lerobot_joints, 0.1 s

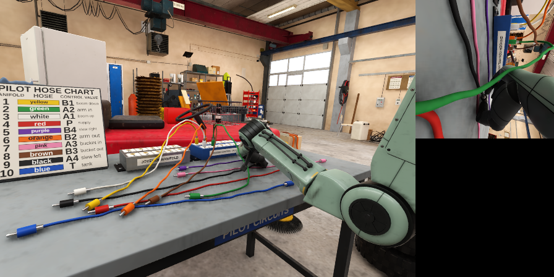R joints 13 7 104 -43 -65 -18, 580 -284 857, -13 -78 -61, 98 -19 3, 11, tips 22 35 129, 23 78 131, 8 52 90, -13 49 79. Torso joints 610. Camera 133 435 1100, 71 -68 -18, -69 -73 4
{"j1.pos": 12.9, "j2.pos": 6.7, "j3.pos": 103.9, "j4.pos": -42.7, "j5.pos": -64.6, "j6.pos": -17.6, "grip.pos": 9, "thumb_x.pos": 22.1, "thumb_y.pos": 35.3, "thumb_z.pos": 129.0, "index_x.pos": 23.2, "index_y.pos": 77.7, "index_z.pos": 130.6, "middle_x.pos": 7.9, "middle_y.pos": 52.2, "middle_z.pos": 89.5, "ring_x.pos": -13.4, "ring_y.pos": 48.6, "ring_z.pos": 79.4, "t1.pos": 609.7}

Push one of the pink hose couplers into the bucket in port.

{"j1.pos": 12.9, "j2.pos": 6.4, "j3.pos": 103.5, "j4.pos": -42.8, "j5.pos": -64.0, "j6.pos": -17.3, "grip.pos": 9, "thumb_x.pos": 22.4, "thumb_y.pos": 34.7, "thumb_z.pos": 128.6, "index_x.pos": 23.5, "index_y.pos": 78.3, "index_z.pos": 131.3, "middle_x.pos": 7.9, "middle_y.pos": 52.5, "middle_z.pos": 88.8, "ring_x.pos": -13.4, "ring_y.pos": 48.7, "ring_z.pos": 79.5, "t1.pos": 609.7}
